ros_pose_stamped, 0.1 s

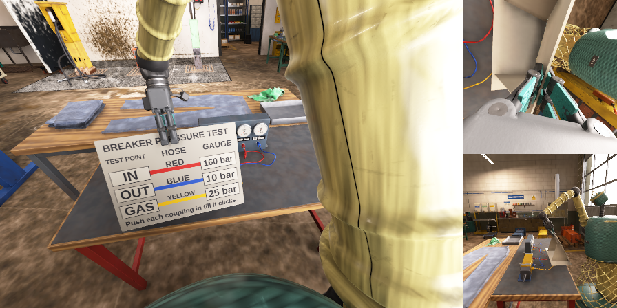R 603 7 308, -49 3 -87, -87 8 49, 3. Base. Head -20 41. Camera 131 -29 616, 71 -26 -65, -34 -94 0
pose: {position: {x: 0.6028, y: 0.0075, z: 0.3079}, orientation: {x: 0.653, y: -0.713, z: -0.185, w: 0.176}}
gripper: {position: 0.0027}
base: {forward: 0.0000, left: 0.0000, turn_left: 0.000}
head: {pan: -0.346, tilt: 0.708}

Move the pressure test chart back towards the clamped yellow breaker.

pose: {position: {x: 0.6108, y: 0.0555, z: 0.3057}, orientation: {x: 0.632, y: -0.732, z: -0.192, w: 0.166}}
gripper: {position: 0.0000}
